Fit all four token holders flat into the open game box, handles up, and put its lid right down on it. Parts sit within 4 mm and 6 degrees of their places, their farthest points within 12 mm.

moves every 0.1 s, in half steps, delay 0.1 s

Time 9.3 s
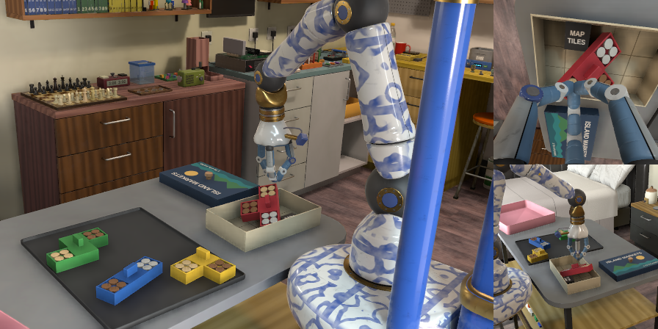C519 R528622576510599501406510466000t500491644i506501641m494501642e555516515

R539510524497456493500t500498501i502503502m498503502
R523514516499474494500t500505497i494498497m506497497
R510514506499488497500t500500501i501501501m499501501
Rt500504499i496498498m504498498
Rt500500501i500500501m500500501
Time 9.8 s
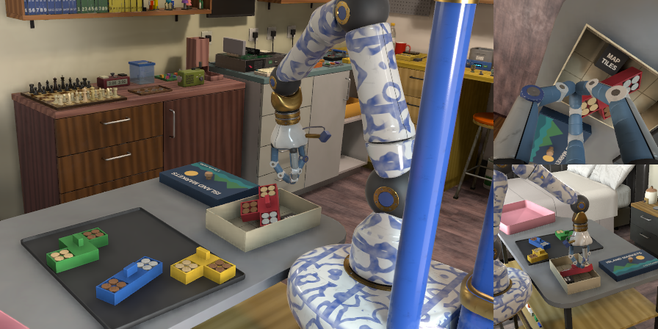C519 R537626582513599503424512436000t500491644i507504643m493503644e555517519

Rt500497501i503502502m497502502
Rt500494502i505503503m495503503
R494498494504506498500t500490501i509505502m491506502
R485496486508514495500t500486501i513507501m487507501
R467492470519530493500t500483500i515509500m485509500
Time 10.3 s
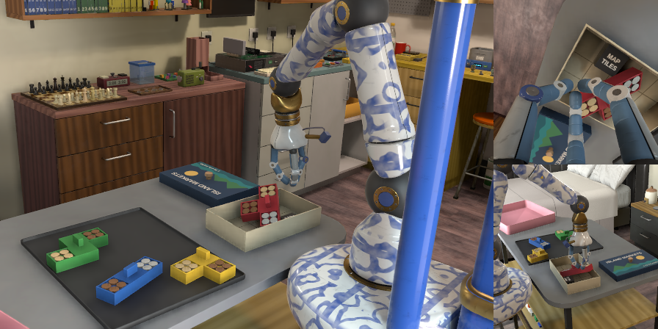C519 R537626582514599504424513437011t500486647i511506646m489507647e555517518

R450488455529544487500t500482500i516510500m484509500
R437484442538556488500i512507500
R430482438544562490500
R434484443543556491500t500498500
R445486452538546495500
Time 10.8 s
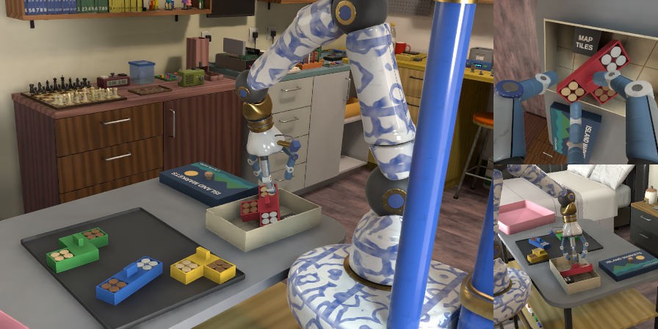C519 R524622570529593522408533478054t500464647i530517646m470517647e552516509

R463492465529534499500
R478494479519522500500
R487498490
R495500497503504499500
hold
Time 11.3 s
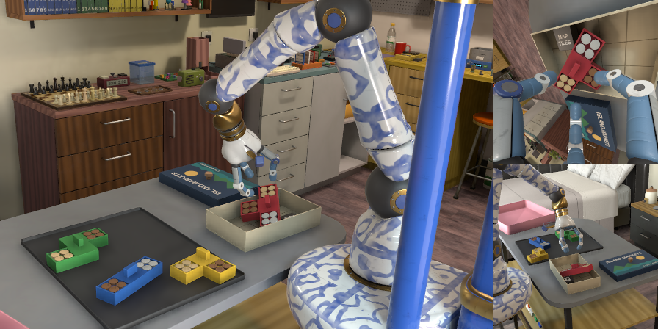C519 R515620563539586534408537511056t500464647i531518646m469518647e545518503

hold
R506508506497500501500t500502500i499499500m502499500
R510520511t500506500i496498500m505497500
R514536518497498501500
R519546523497498501500i496498500
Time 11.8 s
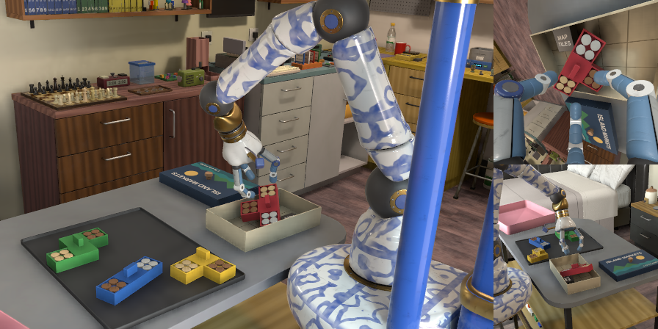C519 R516622564539586533408537512053t500466647i530517646m471517647e543519504

R519548523497498501500t500503499i496498499m504498499
R516542519t500501500i498499500m501500500
R510532514
R506520509m499501500
R505510503
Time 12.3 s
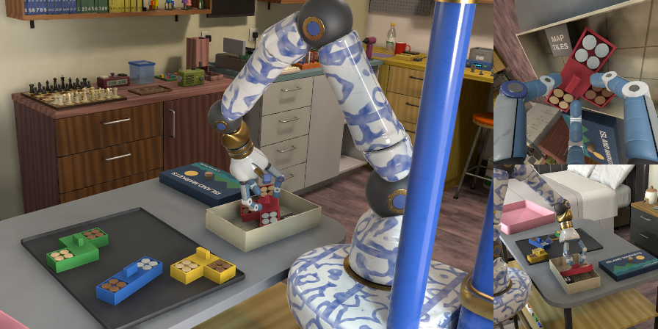C519 R520632569539587532408537510043t500471646i526515646m475515646e537522507

R502504501m499500500
R500500500
hold
R500498500498500499500t500503500i498499500m502499500
R502500501t500509500i493496500m507496500
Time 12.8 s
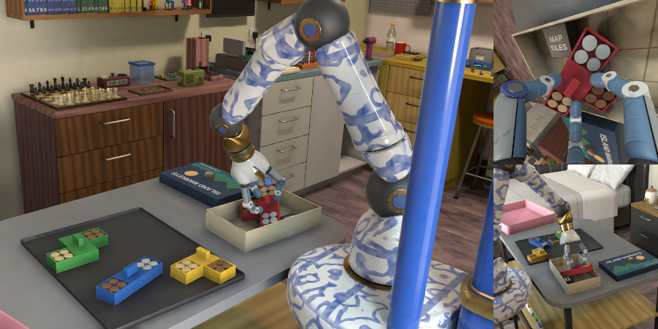C519 R520634569538587532408537510044t500470647i526515646m474515646e537523508

R503502502t500512500i490494500m510494500
Rt500512500i490494500m510494500
Rt500508500i490494500m511494500
R500500500t500506500i496498500m505497500
Rt500500499i495497500m505497500
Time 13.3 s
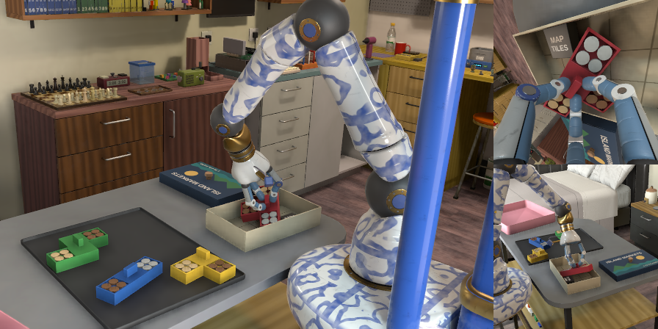C519 R521634569539587531408538510019t500483647i516509647m485509647e536523508

Rt500506497i495497497m505497497
Rt500512494i488493493m512493493
Rt500518491i482489488m519489487
R500498500t500518491i482488488m519488487
R500486500
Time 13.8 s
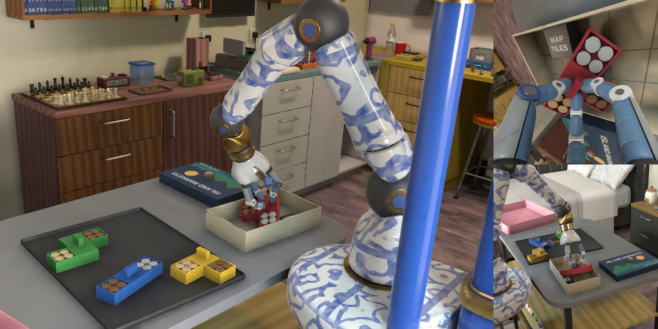C519 R521635569539587531408538510012t500486646i511508646m489508646e536523508

R500468500499500502500m516488489
R503444502497498501500m516487489
R510426506493492500500i484487489
R528434520477472502500
R544456535462454505500
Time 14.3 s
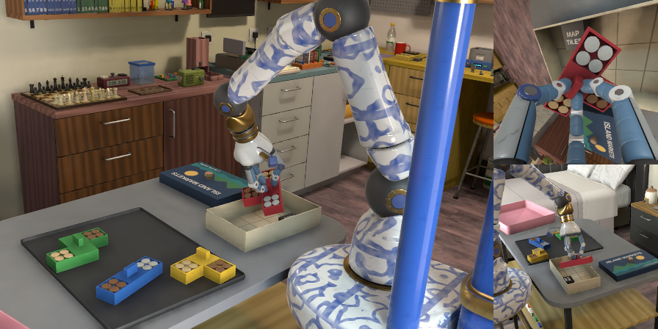C519 R522622570536589529407537503011t500486646i511508645m490508646e545519507

R555486544454442507500
R555510544454436509500
R548522539462440512500t500516492i485487489m515486489
R541524532471450513500
R527524521482468510500
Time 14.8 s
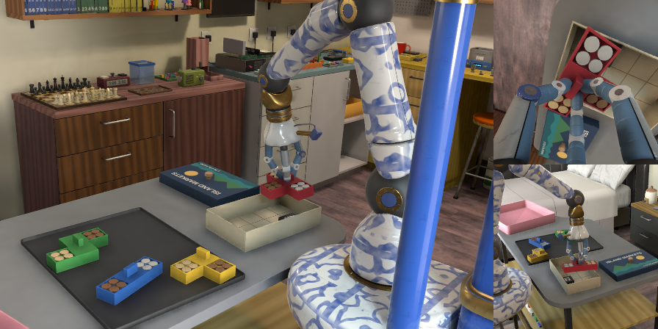C519 R535622580518598507418519446011t500486646i511508645m490508646e557516515

R514520511491484506500
R505512503497494501500
Ri486486489m514486489
hold
hold
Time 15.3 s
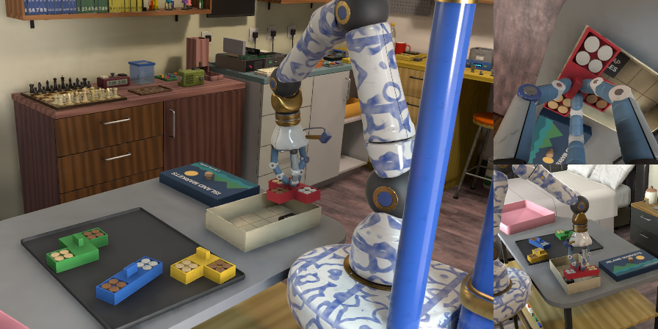C519 R537626582514599503424512436011t500486646i511508645m490507646e556517519

R501506498496498507500
R502514497493496512500
R501516498
R500514500498498503500
R498510503
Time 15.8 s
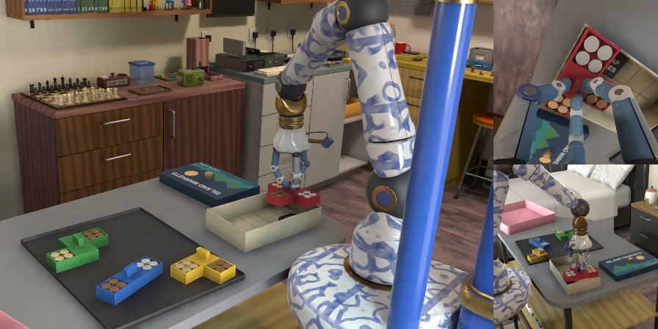C519 R537629581508600500425506435011t500485646i511507645m490507646e556517520

R500508504
R503514502504500505500t500517491m513485489
R506522499509500508500
R506524499507500507500i487485490e498500496
R501526498
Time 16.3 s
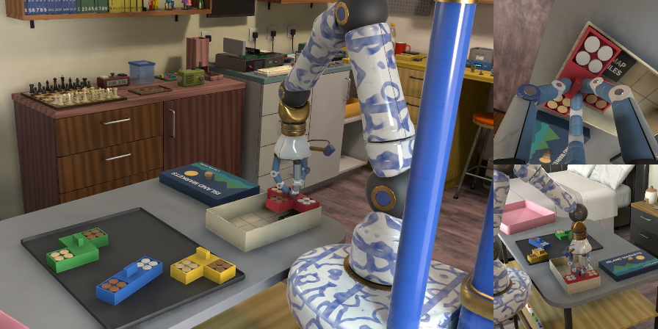C519 R538633582504600504425506434011t500485646i511507645m489507646e556517521

R500526500
R503524499
R502514497
R501506498
hold
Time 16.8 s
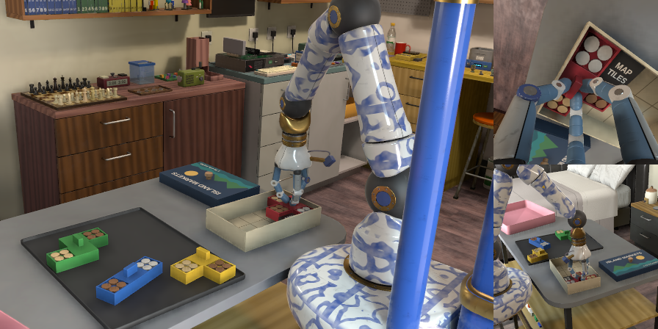C519 R538639581504600504425506435011t500485646i511507645m489507646e553519523

hold
R500502500t500513493i490490493m510490493
R500506500t500505498i497496498m503496498
R500506500t500499500i501500500m499500500
R500504500t500499500i501501500m499501500
Rt500498500i501501500m499500500
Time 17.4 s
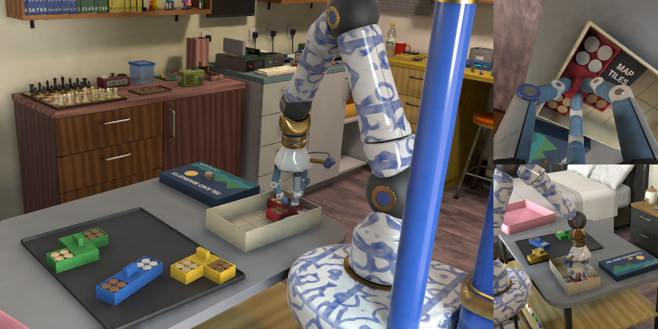C519 R538640582504600504425506434013t500485647i512508646m488507646e553519524

R502500501t500497500i502500499m498500499
R500484500m498500499
R500470500t500496500i502500499
R500476500t500498500i501500500
Ri501500501m498501501
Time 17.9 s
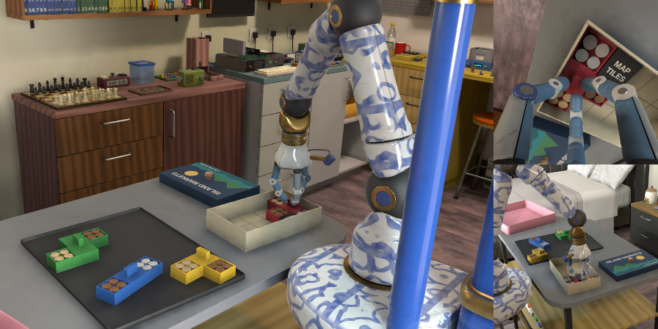C519 R538637582504600504425506434019t500481647i514509645m486509645e554518522

R500500500i501500501
Rt500501500i502500501
R500496500t500497500i504502500m496502500
R500486500t500492500i509505500m491505500
R498474496499500502500t500486500i513507500m487507500
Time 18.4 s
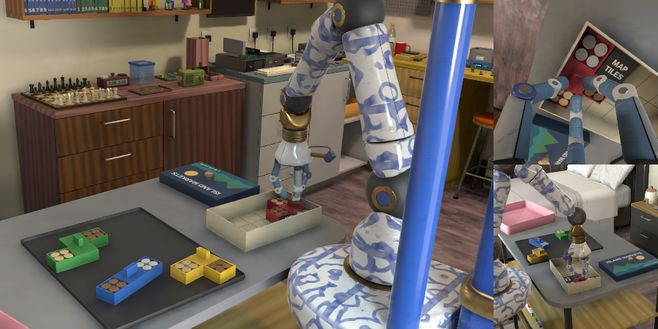C519 R538636581504600504425506434023t500480647i516509646m484510646e555518522

R484462476t500487500i513507501m487507501
R467456454497498501500t500491500
R449470431498496499500
R438488417501494498500m498501500
R433498411501494498500
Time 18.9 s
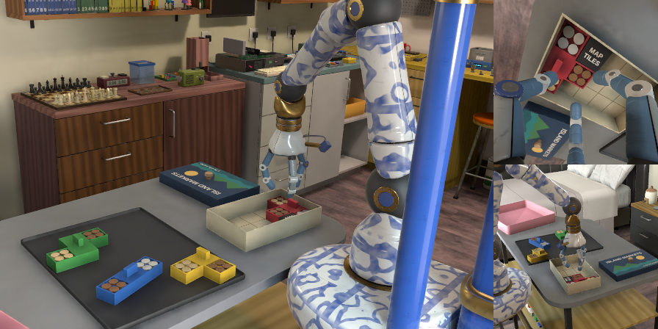C519 R532627573503600503426505433055t500464647i531517647m470518647e561515514

R432502408501494498500
R432502408501494498500
R434502410501496498500
R434502410501496498500
R432502408501494498500
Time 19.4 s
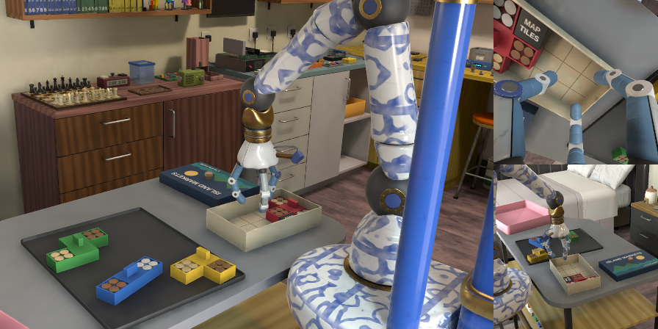C519 R514627549505600506429508430056t500464647i531518647m469518647e561514507

R432504408498494499500
R434504410498494499500
R434504412501494498500
R438508414501496498500
R447518427500496500500e453514478
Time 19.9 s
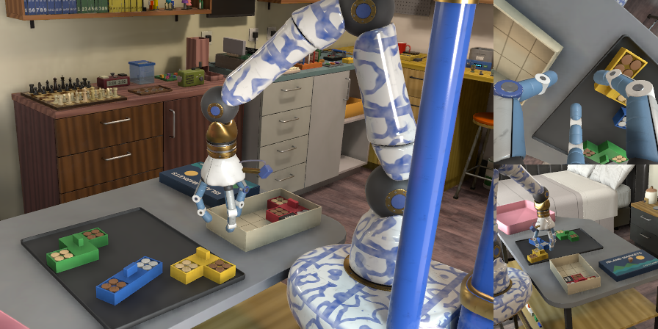C519 R496628526508599508433511426056t500464647i531518647m469518647e553515503

R458524443500496500500
R474526465
R488524485
R498514496
hold
